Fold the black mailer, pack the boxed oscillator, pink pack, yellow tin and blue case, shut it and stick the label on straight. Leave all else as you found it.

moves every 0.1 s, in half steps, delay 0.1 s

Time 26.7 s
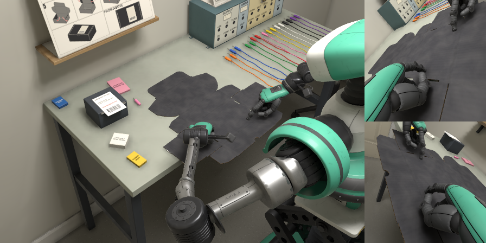C543 R573755527485598486401485497000t533578594i529611621m505540564r490537559l478537555e687699539 L516755492510598515489516402000t533422595i529390621m505460564r490462559l478463555e499700378

hold
R506512498i499482505
hold
Ri498482505
R508502497i498482505 L500502493
R509486499 L500484493
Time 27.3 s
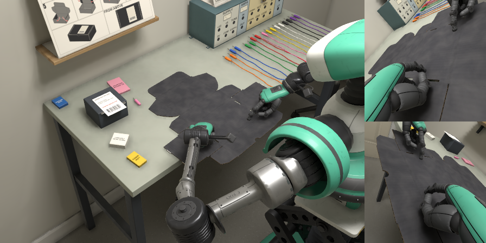C543 R573755527485598486401485497000t533578594i529610621m505540564r490537559l478537555e687699539 L516755492510598515489516402000t533422595i529390621m505460564r490462559l478463555e499700378

R512482499501496494500i499483504 L485468493502500499500i498515504
R512492496499492496500i499487502 L461458494518500494500
R509504496500490497500i499494501 L434458491531500492500i501494499
R503514498i499498500 L416462489539500492500i501490498
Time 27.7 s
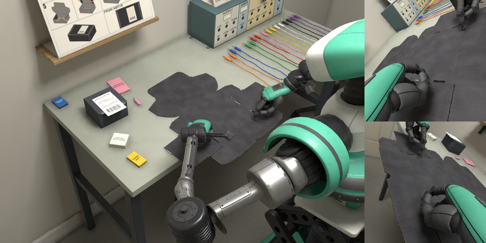C543 R575753526488598485401487495000t533578594i528593626m505540564r490537559l478537555e688697539 L513749491512597519489520403000t533422595i527405625m505460564r490462559l478463555e500697374

R500522500i499500500 L403474489538500495500i501488497
R497524502i500504499 L390486488535498497500i501492497
R497518502i501505499 L386498493530498498500
R498510501i501507499 L386510503529498499500
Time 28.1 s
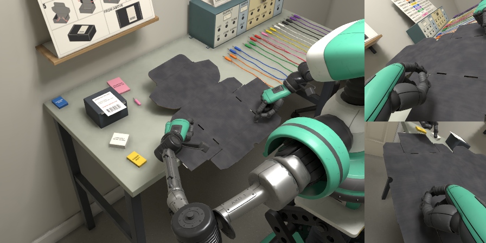C543 R575756526489598485401487492000t533578594i527593626m505540564r490537559l478537555e687698539 L495743489516589543489545411000t533422595i529393622m505460564r490462559l478463555e503693368

Ri501508499 L397524528526498498500i500499500e500586547
Ri500509498 L412540552519498499500e498598573
Ri500509498 L430550570512498499500
Ri500510497 L442552584507498500500
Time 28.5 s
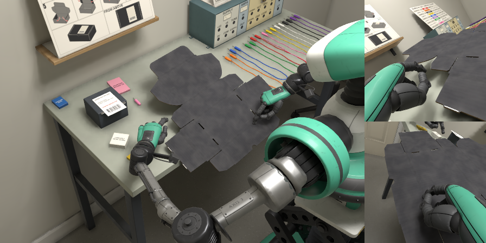C543 R575757526489598485401487492000t533578594i528599625m505540564r490537559l478537555e687699539 L474747494517579558491560421000t533422595i529390621m505460564r490462559l478463555e502708377

Ri500509497 L468546592506498501500
Ri499508497 L502532602
Ri499508497 L532516605501498502500e502518580
Ri499508497 L549504605e502510570
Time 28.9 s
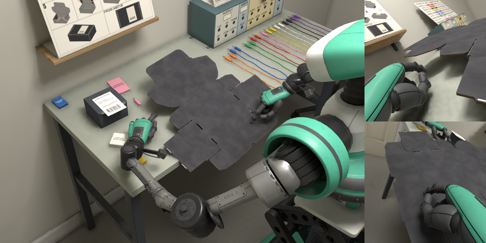C543 R575757527489598485401487492000t533578594i529608622m505540564r490537559l478537555e687699539 L467756512517576562493564423000t533422595i529390621m505460564r490462559l478463555e502720398

R492494499497496500500 L543500583e503506552
R477482492495488504500i499504498 L525500544e503504528
R463470490492486506500
R456464495490494503500i500496501 L502498499
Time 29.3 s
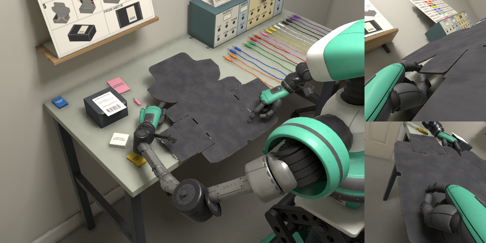C543 R573756526488598483402486489000t533578594i529616619m505540564r490537559l478537555e685701539 L474757528517576562493564423000t533422595i529391622m505460564r490462559l478463555e503721409

R459470505489508498500i500494502
R467480519491522494500
R477494526494532492500
R482504526496532491500
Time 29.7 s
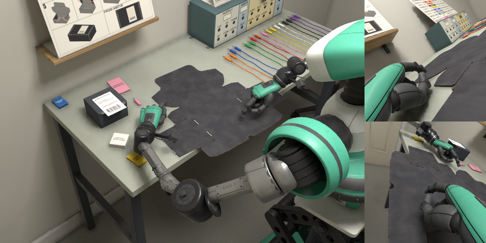C543 R565750527488596477401486493000t533578594i528611621m505540564r490537559l478537555e679706541 L474756528516577562493564423000t533422595i529391622m505460564r490462559l478463555e503721408

R487518519497524492500
R494530509
R504538502499504498500
R510538500
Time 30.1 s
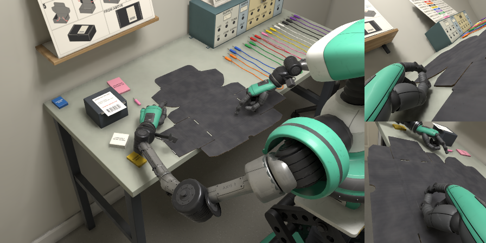C543 R563753531489596476401491510000t533578594i528610621m505540564r490537559l478537555e676709542 L474756528516577562493564423000t533422595i529391622m505460564r490462559l478463555e503721408

R511532502
R508528501i498496503
Ri497493504 L497502502500500500500
R502518499501500492500i496490505
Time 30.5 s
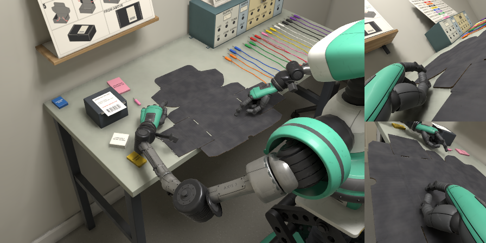C543 R564756531485596476401487510000t533578594i532617617m505540564r490537559l478537555e679709540 L475756527516577562493564423000t533422595i529391622m505460564r490462559l478463555e503721409

Ri495491504
Ri495490504
R502518499i494490504
L498502501
Ri493489505
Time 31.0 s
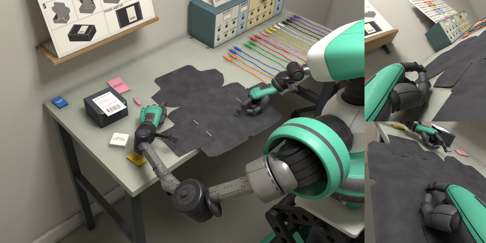C543 R564756531484596476402486511000t533578594i532617618m505540564r490537559l478537555e679708540 L475756528516576562493564423000t533422595i529391622m505460564r490462559l478463555e503721409

Ri493488505 L497504502
Ri493487505
Ri493486506
Ri493485506
Ri493484506
Ri492482506 L500500500497502500500
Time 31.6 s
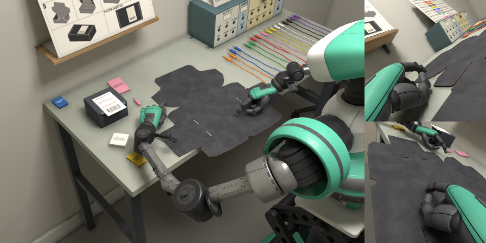C543 R564756531484596476402486510000t533578594i531616619m505540564r490537559l478537555e679708540 L474756528516576562493564423000t533422595i529391622m505460564r490462559l478463555e503722409

L511490485487506502500
Ri492481506 L521480468475510506500
Ri492480506 L527472456467514506500
L529472454465514506500
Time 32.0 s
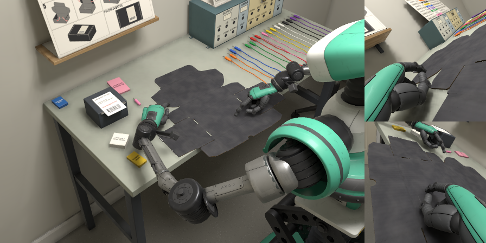C543 R563756531483596476402485510000t533578594i530615619m505540564r490537559l478537555e679709540 L478754523517583553487555417000t533422595i529390622m505460564r490462559l478463555e500717405

Ri493479507 L530472456465514506500
Ri493479507 L530474456465514506500
Ri493478507 L532476455465514506500e484448485
Ri493477507 L536480451466514505500e487454482
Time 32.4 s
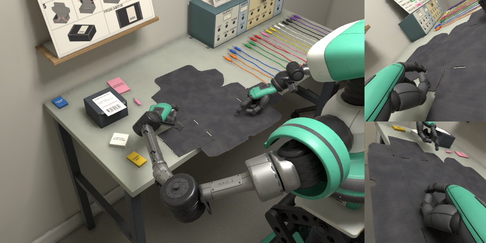C543 R563756531483596476402485510000t533578594i529614620m505540564r490537559l478537555e679709540 L484749513517594529477533408000t533422595i529390622m505460564r490462559l478463555e495705399

Ri493476506e491502504 L551496444475512503500e495466466
Ri493475506 L560518439484508502500
L548536453491504501500
L530546473
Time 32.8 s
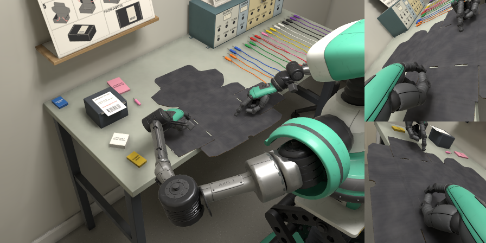C543 R563756531483596476402485510000t533578594i529612621m505540564r490537559l478537555e679708541 L494749500515598513470517406000t533422595i529390622m505460564r490462559l478463555e494698392

L509542489
Ri493476506 L500536493
Ri493475505 L496526495
hold
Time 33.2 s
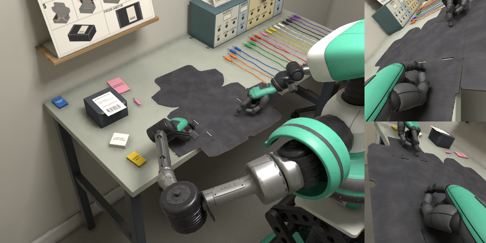C543 R563756531483596477402485510000t533578594i529612621m505540564r490537559l478537555e679708541 L496756497515598514470518406000t533422595i530385619m505460564r490462559l478463555e495699389

hold
Ri494474506
Ri494473506 Li498507503
R510522503 Li498508503
R510518503 Li497509503
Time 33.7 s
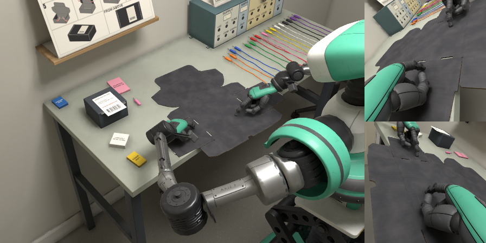C543 R563756531483596477402485510000t533578594i528612621m505540564r490537559l478537555e679708541 L496756497516598515470520407000t533422595i530384619m505460564r490462559l478463555e496700388

R510516503i494472506 L502516499
R512516499 L506516491
R513518493i495472505 L509516479i497509504
R515520487 L514514468
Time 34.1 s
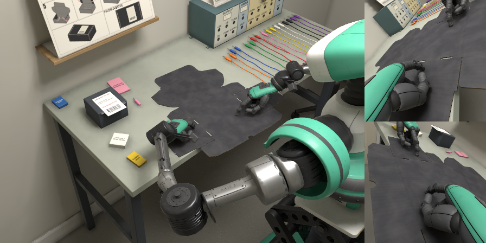C543 R563755531484596477402486510000t533578594i528611621m505540564r490537559l478537555e679708541 L496756497516597516470520407000t533422595i529384618m505460564r490462559l478463555e496700387

R515520484 L518512460i500513506
R516520481 L517510455i500516507
R513520481 L515510459i500517507
R513520483i497475504 L511510467i500519507
